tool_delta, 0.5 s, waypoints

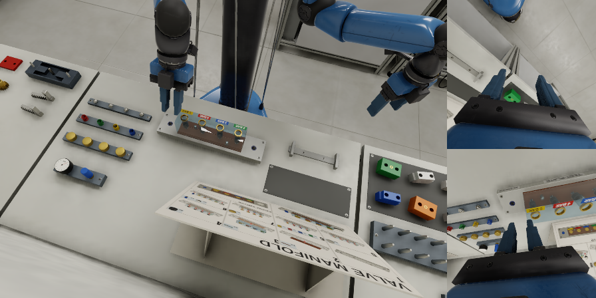R -120 573 403, -11 92 -38, 96 0 -29, 24. L 462 568 414, 0 100 0, 95 0 30, 64. Base. Camera 1534, 3 90 44, 100 -3 0

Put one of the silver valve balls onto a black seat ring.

R526386549500547501504 L500500500 B500500500
